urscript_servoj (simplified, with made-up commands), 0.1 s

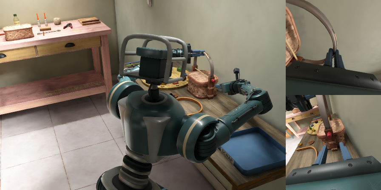R joints 101 11 -118 61 9 23 -84, 645 101 123, 34 87 -35, 93 -36 0, 40. L joints 77 51 -59 68 -41 33 -151, 698 279 261, 75 -67 1, 0 1 100, 8. Torso joints 246. Base. Camera -693 -760 876, 58 67 -46, 74 -67 -4
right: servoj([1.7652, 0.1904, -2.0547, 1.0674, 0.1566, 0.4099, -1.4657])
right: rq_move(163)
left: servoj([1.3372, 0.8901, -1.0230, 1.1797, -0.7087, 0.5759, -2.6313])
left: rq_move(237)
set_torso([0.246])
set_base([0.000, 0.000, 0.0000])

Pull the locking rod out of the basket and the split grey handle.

right: servoj([1.7635, 0.1886, -2.0548, 1.0634, 0.1566, 0.4120, -1.4658])
left: servoj([1.3168, 0.8899, -1.0155, 1.1839, -0.7052, 0.5701, -2.6470])
left: rq_move(255)
set_base([0.000, 0.000, -0.0001])
